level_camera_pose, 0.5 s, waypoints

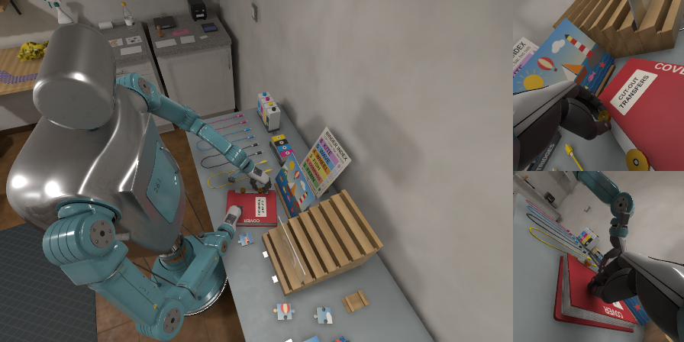R -69 982 495, 21 86 47, 35 -51 78, 0, tips 16 47 122, 25 50 126, 6 49 125. L 26 976 619, 0 100 0, -98 0 18, 15, tips 18 -33 124, 24 -66 126, 7 -60 125. Base. Camera 1020, 1 80 59, 100 -1 0
R483746374521586547535449578000t500500500i500500500m500500500 L507744405500600500402500518015t500500500i500500500m500500500 B500500500

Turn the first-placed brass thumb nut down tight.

Rt500501500i498495498m500496498 L506744404500600500415500553000t497480492i497515495m499509497
